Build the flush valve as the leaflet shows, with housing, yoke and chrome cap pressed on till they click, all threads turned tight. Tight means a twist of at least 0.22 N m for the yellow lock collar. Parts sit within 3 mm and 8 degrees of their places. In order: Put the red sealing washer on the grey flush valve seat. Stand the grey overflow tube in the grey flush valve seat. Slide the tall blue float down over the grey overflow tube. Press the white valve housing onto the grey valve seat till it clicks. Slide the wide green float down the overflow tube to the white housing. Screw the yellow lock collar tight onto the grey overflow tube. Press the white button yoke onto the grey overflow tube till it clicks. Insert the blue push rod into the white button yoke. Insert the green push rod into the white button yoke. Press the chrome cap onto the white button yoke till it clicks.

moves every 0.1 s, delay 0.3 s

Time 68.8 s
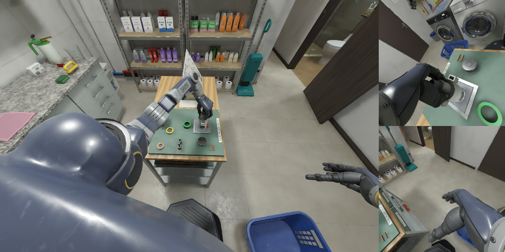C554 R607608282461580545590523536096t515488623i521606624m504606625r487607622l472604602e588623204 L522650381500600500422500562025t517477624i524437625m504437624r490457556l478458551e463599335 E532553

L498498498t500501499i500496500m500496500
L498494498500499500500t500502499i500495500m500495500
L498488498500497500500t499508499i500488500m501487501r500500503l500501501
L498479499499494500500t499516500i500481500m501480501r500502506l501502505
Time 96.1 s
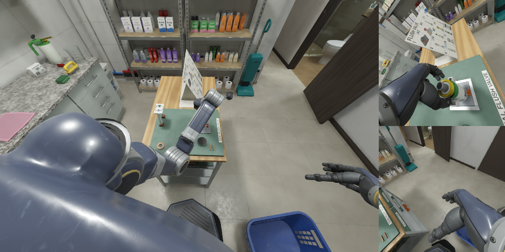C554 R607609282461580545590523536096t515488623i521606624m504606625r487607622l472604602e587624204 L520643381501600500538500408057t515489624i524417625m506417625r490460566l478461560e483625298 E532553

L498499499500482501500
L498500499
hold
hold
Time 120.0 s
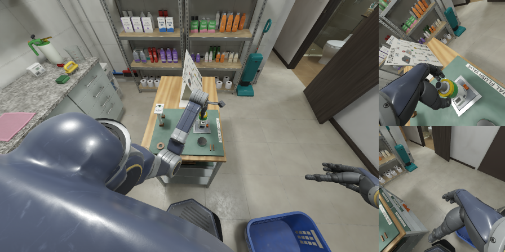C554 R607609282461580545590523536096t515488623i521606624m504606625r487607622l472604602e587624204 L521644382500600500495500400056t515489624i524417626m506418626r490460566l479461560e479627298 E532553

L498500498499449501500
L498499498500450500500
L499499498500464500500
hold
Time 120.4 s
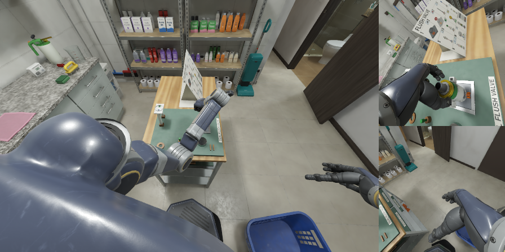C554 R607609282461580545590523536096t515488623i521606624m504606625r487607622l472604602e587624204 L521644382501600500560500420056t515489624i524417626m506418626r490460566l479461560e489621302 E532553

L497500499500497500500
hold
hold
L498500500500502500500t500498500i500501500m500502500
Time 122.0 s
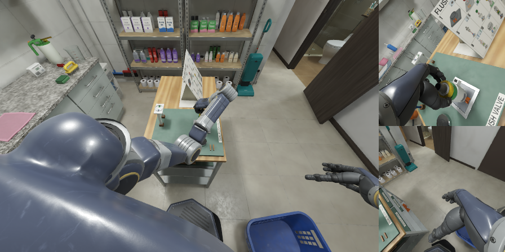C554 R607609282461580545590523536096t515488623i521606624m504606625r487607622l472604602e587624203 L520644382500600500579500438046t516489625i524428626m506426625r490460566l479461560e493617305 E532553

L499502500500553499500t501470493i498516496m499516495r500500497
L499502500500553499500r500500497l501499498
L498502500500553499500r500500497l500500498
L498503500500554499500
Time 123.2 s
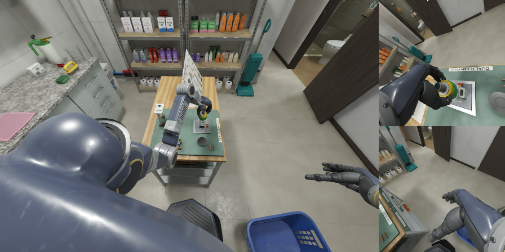C554 R607609282461580545590523536096t515488623i521606624m504606625r487607622l472604602e587624204 L522645382500600501416500446042t517486625i524429625m506429625r490459557l479460552e472626304 E532553

L497502500500517500500
L497502500500518500500
L497502501499518500500
L498502500499518500500
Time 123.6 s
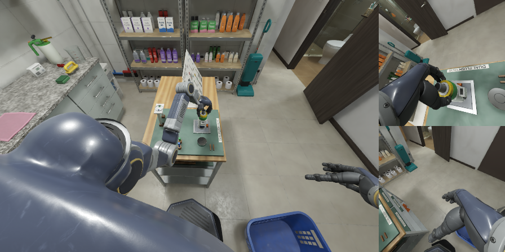C554 R607609282461580545590523536096t515488623i521606624m504606625r487607622l472604602e587624204 L522645382500600500409500460042t516486625i524429625m506429625r490457556l478458551e472624308 E532553

L498503500499519500500
L497502500499519500500
L497502500499518500500
L498503500499518500500
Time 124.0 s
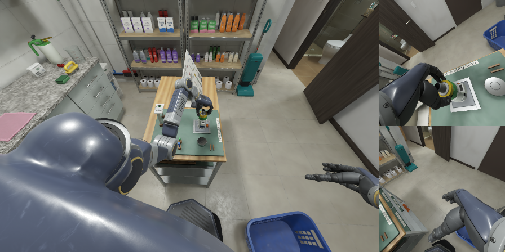C554 R607609282461580545590523536096t515488623i521606624m504606625r487607622l472604602e587624204 L522645382500600501401500487042t516486625i524429625m506429625r490457556l478458551e472620314 E532553

L497502500500519500500t497469493
L497502499500519500500
L497502499499519500500
L497502499499518500500
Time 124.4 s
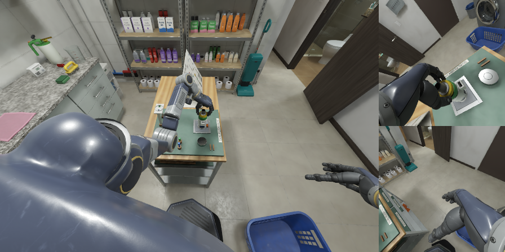C554 R607609282461580545590523536096t515488623i521606624m504606625r487607622l472604602e587624204 L522645382500600500401500511042t518486625i524429625m506429625r490457556l478458551e472616319 E532553

L497502499499512501500t494469493m500513496
hold
hold
L497502498499505500500t492470492m501512496
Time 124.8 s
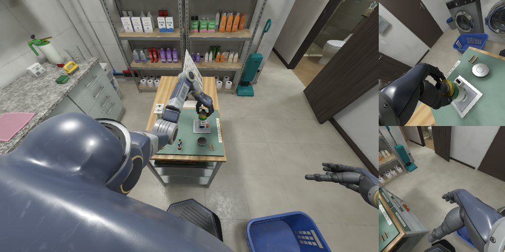C554 R607609282461580545590523536096t515488623i521606624m504606625r487607622l472604602e587624204 L522645381500600501407500538041t519486625i524428625m505430625r490457556l478458551e473610325 E532553

L497502499499508500500
L497501499500510501500t491470492
L497501498500510501500
hold
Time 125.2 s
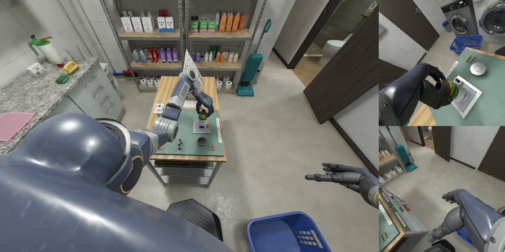C554 R607609282461580545590523536096t515488623i521606624m504606625r487607622l472604602e587624204 L522645381500600500410500543041t520486625i523428625m505430625r490457556l478458551e473609326 E532553

L496501498499503500500t489470493
hold
hold
L497501498t493478495i499513497m501509497
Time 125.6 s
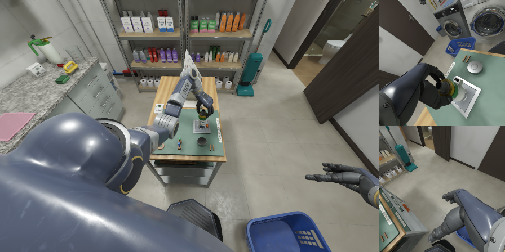C554 R607609282461580545590523536096t515488623i521606624m504606625r487607622l472604602e587624203 L522645381500600501415500552041t520485624i523428626m505430625r490457556l478458551e474606328 E532553

L497500498t497492499i500504499m500503499
L497499498t500501500i500499500m500499500
L497498498t500502500i500498500m500498500
L497494498t500503500i500497500m500497500
L497489499t500504500i500496500m500497500
L494481500t498509500i500489500m501485500r500502504l500502504
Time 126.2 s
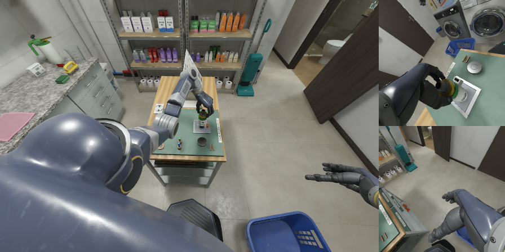C554 R607609282461580545590523536096t515488623i521606624m504606625r487607622l472604602e587624203 L522645381500600500415500553045t519487625i524426626m505429625r490457556l478458551e474606328 E532553

L489475501500498500500t497513500i500483500m501479500l500501503
L477477502500495500500t497509500m501484500r500502507l501502505
L465484504500493500500t498504500r500500504l501500503
L455491507500491500500t499500500m500499500r500500504l500500503
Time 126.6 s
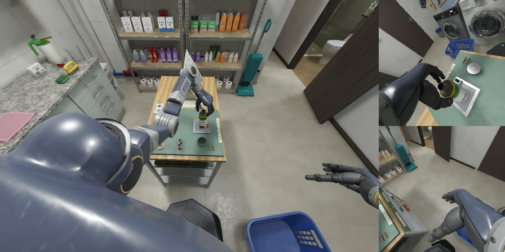C554 R607609282461580545590523536096t515488623i521606624m504606625r487607622l472604602e587624203 L520638381500600500415500553062t518494625i524417626m505417626r490458558l478460553e473604329 E532553

L450494508500490500500t499499500l500500502
L449496508499489500500r500500502
L450497507499489500500l501500501
L450497508500489500500r500501501l501500501
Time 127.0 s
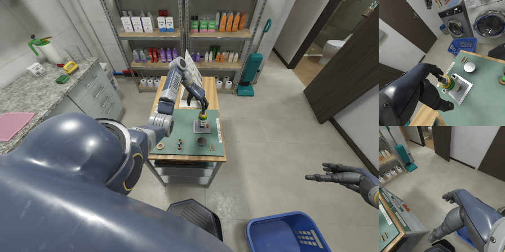C554 R607609282461580545590523536096t515488623i521606624m504606625r487607622l472604602e587624203 L507632384500600501410500544079t516501625i524406626m506406626r490459563l478460557e467606329 E532553

L449496508500490501500r500501501
L449496508500490501500l500501501
L450497508500489500500
L451498507500489500500
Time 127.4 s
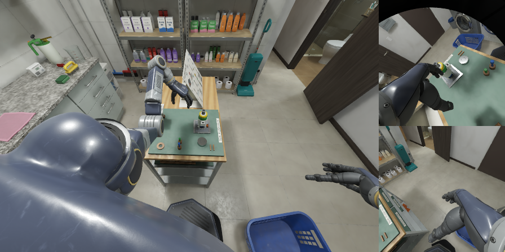C554 R607609282461580545590523536096t515488623i521606624m504606625r487607622l472604602e587624203 L482630388500600500404500527079t515500625i524406626m506406626r490460565l479460559e455607329 E532553

L453499507500490500500
L462505506500493500500
L474512504500495501500
L486514502500497501500
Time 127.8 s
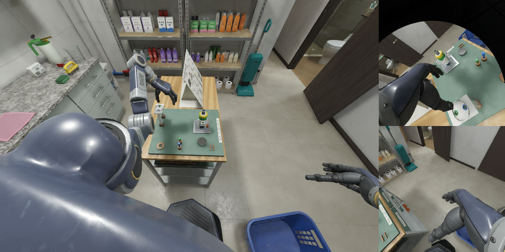C554 R607609282461580545590523536096t515488623i521606624m504606625r487607622l472604602e587624203 L463629391500600500401500512079t515500625i524406626m506406626r490460566l478461559e448605329 E532553

L494512500
L498507499
hold
hold
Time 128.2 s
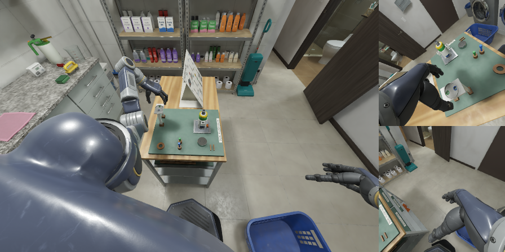C554 R607609282461580545590523536096t515488623i521606624m504606625r487607622l472604602e587624203 L451633393500600500400500504079t515500625i524406626m506406626r490460566l478461559e443604329 E532553

hold
L499504500t500497500i500504500m500505500
L499509500
L499515500t500497500i500504500m500505500
L499519501t500497500i500504500m500505500
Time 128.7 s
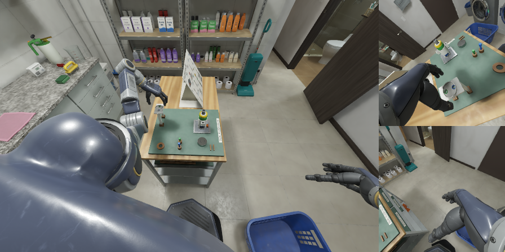C554 R607609282461580545590523536096t515488623i521606624m504606625r487607622l472604602e587624203 L451634393499600500400499504079t515500625i524406626m506406626r490460566l478461559e443604328 E532553

L498518501t500497500i500504500m500505500
L498515499t500497500i500504500m500505500
L499510499t500497500i500504500m501505500
L499506499t500497500i500504500m501505500
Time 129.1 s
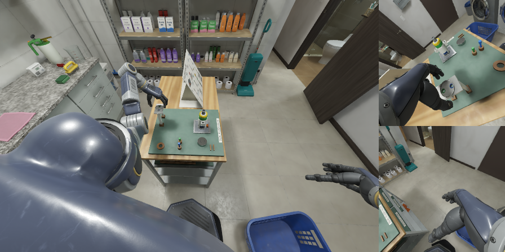C554 R607609282461580545590523536096t515488623i521606624m504606625r487607622l472604602e587624203 L451640394499600500400499504069t515496625i524412626m506413626r490460566l478461559e443605328 E532553

L499504500t500497500i500504500m500505500
Lt500496500i500505500m500506500
L498501499i500505500m500506500
Lt500496500i500505500m500506500
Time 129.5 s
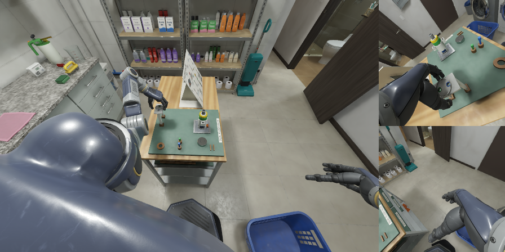C554 R607609282461580545590523536096t515488623i521606624m504606625r487607622l472604602e587624203 L451645394499600500400499504059t515492625i524417626m507420626r490460566l478461559e443606327 E532553

Lt500501500i500505500m500501500
Li500505500
Li500506500
Lt500499500i500501500m500502500
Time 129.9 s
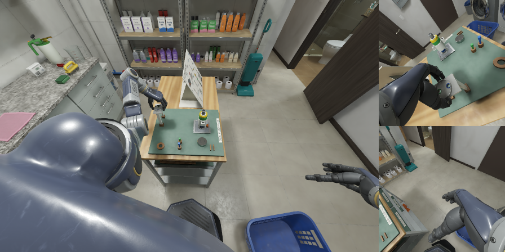C554 R607609282461580545590523536096t515488623i521606624m504606625r487607622l472604602e587624203 L451646394499600500400499504051t515490625i524423626m506425626r490460566l478461559e443606327 E532553

Lt501485499i499506499m500508498r500500499l501500499
Lt502471496i499511497m499513496r500500497l501500497
Lt502463492i498516496m499516494
Lt502465492i499516496m499516494r500500497l501500497
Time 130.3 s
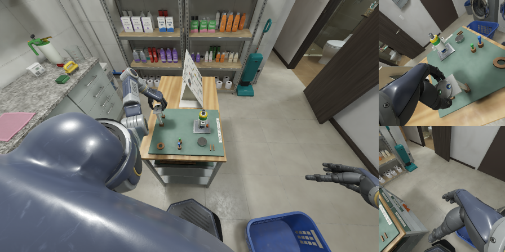C554 R607609282461580545590523536096t515488623i521606624m504606625r487607622l472604602e587624203 L451646394499600500400499504050t515492625i524427626m506426626r490460566l478461559e443606327 E532553

L499500500t503464491i498519495m500519493r500500497l501499497
hold
Lr500500497l500500498
Ll500500498
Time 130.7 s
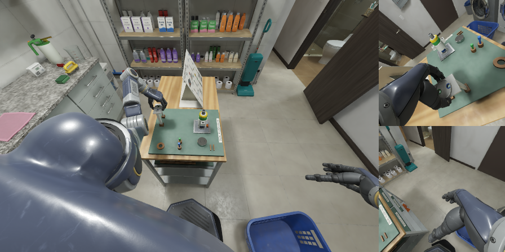C554 R607609282461580545590523536096t515488623i521606624m504606625r487607622l472604602e587624203 L451646394499600500400499504046t515488625i524427625m506427625r490460562l479461556e443606327 E532553

Lr500499497
hold
L498496499l500499499
L499490499
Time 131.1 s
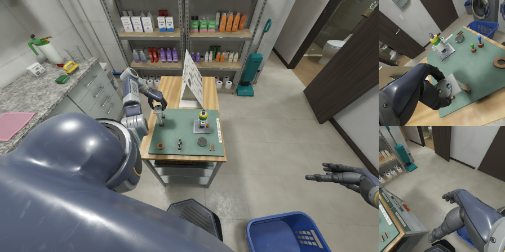C554 R607609282461580545590523536096t515488623i521606624m504606625r487607622l472604602e587624203 L451646394499600500400499504046t515488624i523427625m507427625r490460558l479460553e443606327 E532553

L501481499r499499499l500499499
L506474498
L517471496
L529472494r500498499l500499499
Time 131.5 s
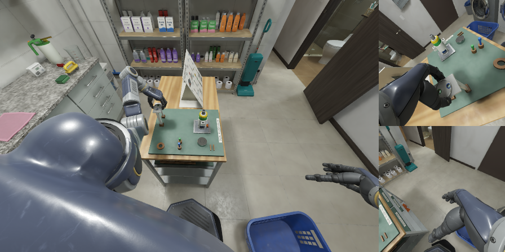C554 R607609282461580545590523536096t515488623i521606624m504606625r487607622l472604602e587624203 L452641394499600500400499504046t515488624i523427625m507427625r490459557l479459552e443606327 E532553

L539476492
L545479491
L547479491500500499500
L547479491
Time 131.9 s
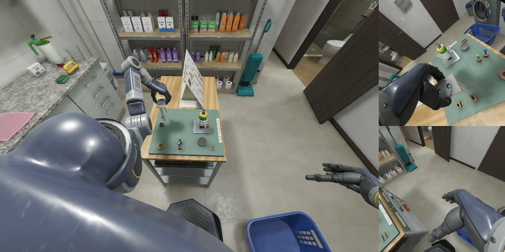C554 R607609282461580545590523536096t515488623i521606624m504606625r487607622l472604602e587624203 L462630392499600500400499504046t515488624i523427625m507427625r490458556l478458551e447606328 E532553

L547480491
L547480491
L547479491
L547478491
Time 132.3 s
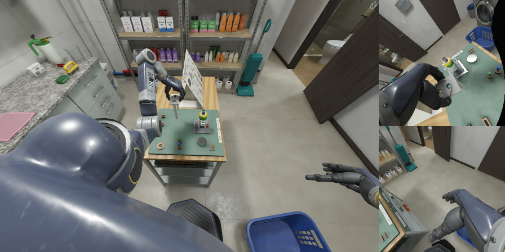C554 R607609282461580545590523536096t515488623i521606624m504606625r487607622l472604602e587624203 L486619388499600500400499504046t515488624i523427625m507427625r490457556l478458551e459608328 E532553

L546478491
L545481490
L539490491
L530502494
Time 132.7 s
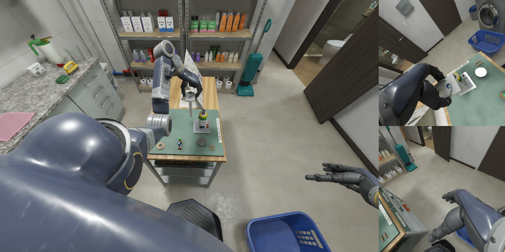C554 R607609282461580545590523536096t515488623i521606624m504606625r487607622l472604602e587624203 L508610384499600500400499504046t515488624i523427625m507427625r490457556l478458551e470605329 E532553

L517518497
L506530498
L500527499
L498517499
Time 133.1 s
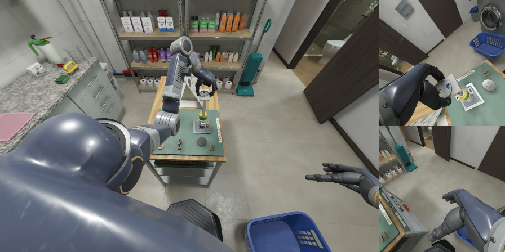C554 R607609282461580545590523536096t515488623i521606624m504606625r487607622l472604602e587624203 L521609381499600500400499504046t515488624i523427625m507427625r490457556l478458551e475604329 E532553

L498508499
L498502499
hold
hold
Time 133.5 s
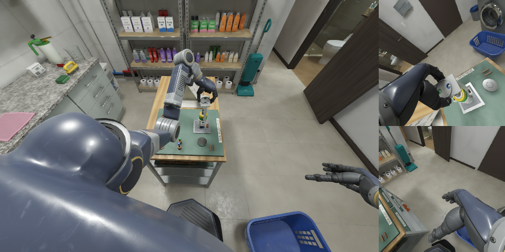C554 R607609282461580545590523536096t515488623i521606624m504606625r487607622l472604602e587624203 L523619381500600500400500504046t515488624i523427625m507427625r490457556l478458551e475609325 E532553

hold
hold
L498499499
hold
hold
L498499500500499500500
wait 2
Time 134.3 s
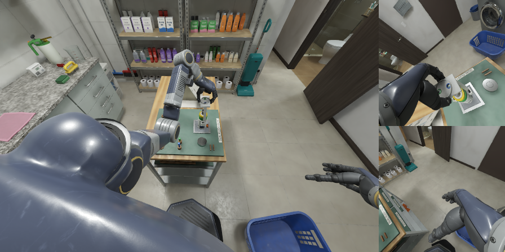C554 R607609282461580545590523536096t515488623i521606624m504606625r487607622l472604602e587624203 L522619381500600500400500504046t515488624i523427625m507427625r490457556l478458551e475609325 E532553

L499501499500500501500
L499502499500500504500
L499502499500500505500
L498503499500500503500
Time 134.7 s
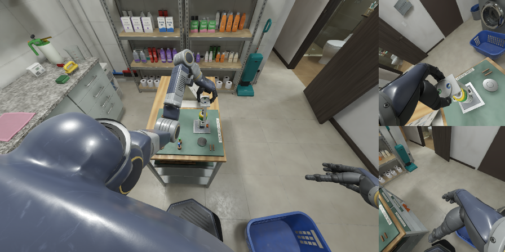C554 R607609282461580545590523536096t515488623i521606624m504606625r487607622l472604602e587624203 L522619381499600500400499503046t515488624i523427625m507427625r490457556l478458551e475609325 E532553

L498505499
L498506499
L498505500
L498505500
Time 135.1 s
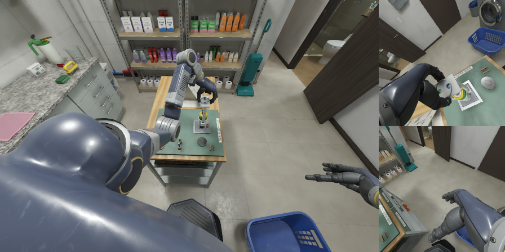C554 R607609282461580545590523536096t515488623i521606624m504606625r487607622l472604602e587624203 L522620381494600500400494503046t515488624i523427625m507427625r490457556l478458551e475609325 E532553

L498505499
L498505499
L498505499
L498505499
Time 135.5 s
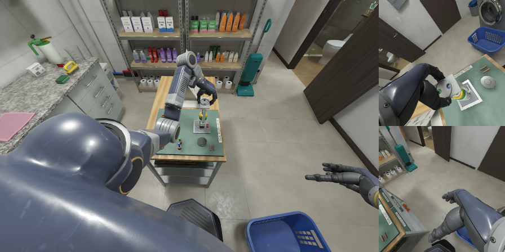C554 R607609282461580545590523536096t515488623i521606624m504606625r487607622l472604602e587624203 L522622381494600500400494503046t515488624i523427625m507427625r490457556l478458551e475609325 E532553

L499505499
L499505499
L498505499
L498505500
